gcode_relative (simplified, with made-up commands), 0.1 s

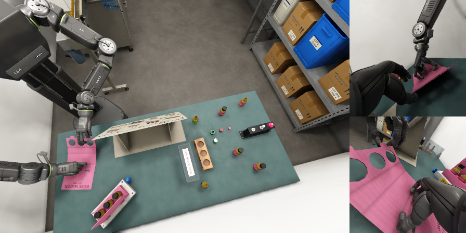R 539 -252 2, -13 16 -98, 79 62 0, 33, tips 13 8 92, 13 70 92, 5 36 62, -8 34 56, -18 33 50. L 512 -127 79, 24 -45 -86, -54 68 -50, 36, tips 13 -15 104, 20 -63 105, 5 -63 105, -8 -33 55, -18 -32 50. Base. Camera 1002 -28 853, -22 30 -93, 82 57 -1

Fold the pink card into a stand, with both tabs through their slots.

T1 G91 G1 X-0.4 Y0.2 Z0.1 A0.5 B0.3 C0.0 S33.4
T2 G91 G1 X8.8 Y-11.0 Z14.5 A0.0 B0.0 C0.0 S34.8
